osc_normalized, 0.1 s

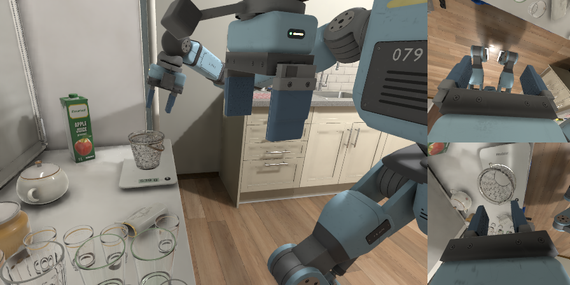R 561 -423 936, 29 -1 -96, -95 5 -29, 45. L 511 19 1012, 0 0 -100, 0 -100 0, 94. Camera 663 260 1078, -35 -87 -34, -93 36 4

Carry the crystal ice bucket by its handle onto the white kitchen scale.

[-0.015, 0.005, 0.055, 0.000, 0.000, 0.000, 0.05, 0.000, 0.001, 0.000, 0.000, 0.000, 0.000, -1.00]
